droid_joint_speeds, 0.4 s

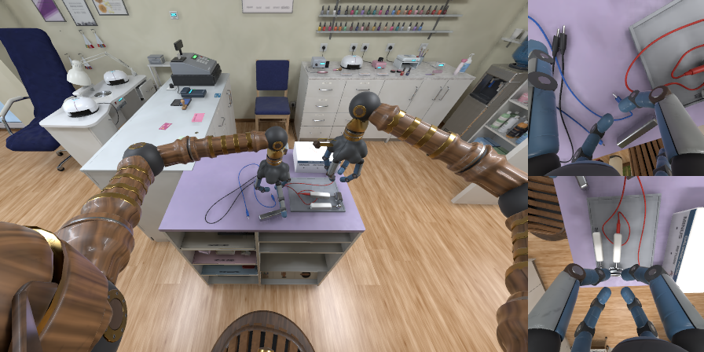R joints 43 83 -81 104 85 -100 98, 678 -182 166, 0 0 -100, 79 -61 0, 34, tips 0 -27 178, 26 0 178, 0 27 179, -27 0 179. L joints 33 76 -91 105 -106 93 9, 649 72 52, 3 2 -100, 47 -88 0, 20, tips 0 20 163, 140 0 163, 0 -20 163, -144 0 160. Torso joints 355. Base. Camera 118 13 700, 68 12 -72, 17 -98 0

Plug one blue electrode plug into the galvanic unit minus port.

[0.00, 0.00, 0.00, 0.00, 0.00, 0.00, 0.00, 0.82, 0.000, 0.000, 0.000, 0.000, 0.000, 0.000, 0.000, 0.000, 0.000, 0.000, 0.000, 0.000, -0.01, -0.07, -0.09, -0.10, 0.00, -0.10, -0.31, 0.90, 0.000, 0.000, 0.000, 0.000, 0.000, 0.000, 0.000, 0.000, 0.000, 0.000, 0.000, 0.000, 0.000, 0.000, 0.000, 0.000]
